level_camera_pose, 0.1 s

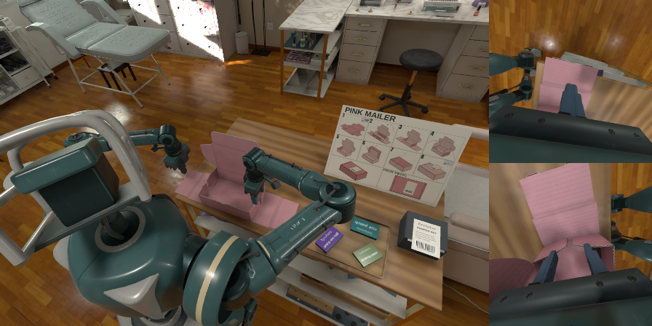R -32 816 555, 0 100 0, -44 -1 -90, 50. L -347 809 700, 0 100 1, 42 -1 91, 0. Base. Camera 897, -8 74 66, 99 10 0
R492704389500600500456499410050 L413702425500600501542499591000 B500500500

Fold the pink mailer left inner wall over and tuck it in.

R492706389499600499457498410051 L404706429500600501542499591000
